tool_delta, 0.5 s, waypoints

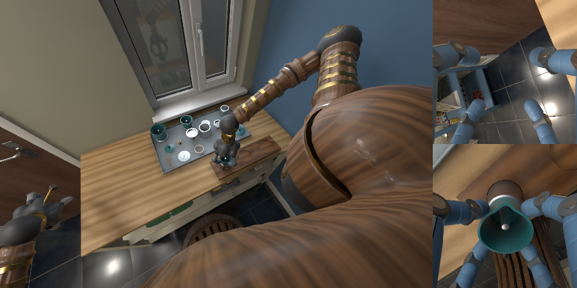R 54 729 387, 0 100 0, 54 0 -84, 61, tips 0 -40 178, 41 0 178, 0 41 178, -40 0 178. L -759 703 114, -63 70 32, 67 29 68, 90, tips 0 55 179, 54 0 179, 0 -55 179, -54 0 179. Base. Head -29 57. Camera 858, 0 84 55, 100 0 0

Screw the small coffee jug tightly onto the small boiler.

R500500505500500588485t500517493i474500489m500474489r524500489 L500500500500500500501i500500500m500500500r500500500 B500500500
